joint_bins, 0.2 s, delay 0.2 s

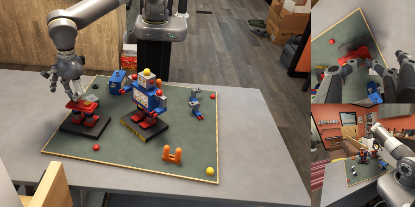R joints 1 61 -47 60 14 88 62, 712 -280 164, -1 -2 -100, -64 -77 2, 4, tips 0 -14 172, 30 99 175, 0 13 175, -30 98 175. Torso joints 788. Base. Camera 1499 43 752, -80 -1 -60, -4 100 5

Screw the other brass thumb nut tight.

128 128 128 128 128 128 128 64 128 124 128 128 130 126 128 132 128 128 132 124 128 128 128 128
